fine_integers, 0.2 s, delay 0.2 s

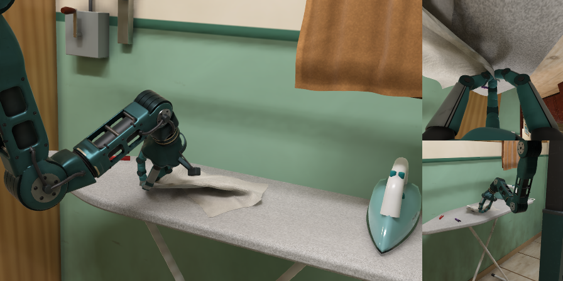R 486 -61 915, 22 49 -85, -85 52 8, 0, tips 0 -6 153, 10 6 152, -5 3 154. Camera -460 -646 1321, 88 40 -26, 42 -90 6
48577,-6149,91517,-12653,23389,4666,0,0,-576,15312,957,553,15226,-539,311,15414

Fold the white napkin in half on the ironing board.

47397,-5711,90468,-12643,23304,4683,4137,0,2298,13280,-2404,-1425,12372,3116,-1863,11937
